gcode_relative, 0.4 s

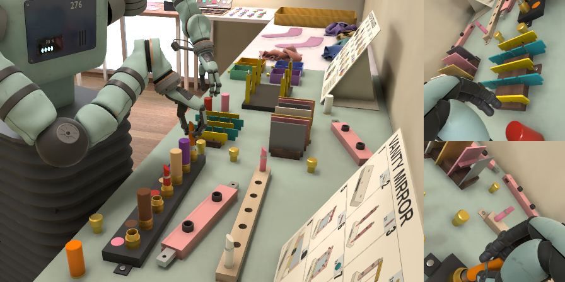R 358 133 97, 0 0 -100, 96 29 0, 7, tips 12 28 104, 20 47 105, 5 49 105. L 207 432 87, 0 0 -100, -90 43 0, 49, tips 13 -8 104, 20 -70 106, 5 -70 105. Base. Camera 889 -613 513, -48 76 -43, 84 54 1

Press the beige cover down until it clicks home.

T1 G91 G1 X-0.4 Y0.0 Z-4.2 A0.0 B0.0 C0.0 S0.0
T1 M100 (thumb) 0.3 1.1 -0.2
T1 M100 (index) -0.6 -0.9 -0.5
T1 M100 (middle) 0.1 -0.9 -0.9
T2 G91 G1 X0.0 Y0.0 Z0.0 A0.0 B0.0 C0.0 S49.3
